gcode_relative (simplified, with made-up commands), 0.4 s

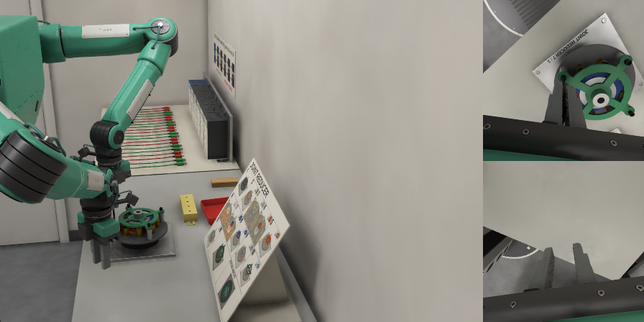R 348 -239 120, -1 1 -100, 70 -72 -1, 26. L 337 19 148, 0 -1 -100, 66 75 0, 5. Base. Camera 609 -1414 843, 6 93 -37, 100 -6 1

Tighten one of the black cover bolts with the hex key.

T2 G91 G1 X0.4 Y-0.2 Z3.8 A-0.3 B0.2 C-38.7 S0.3
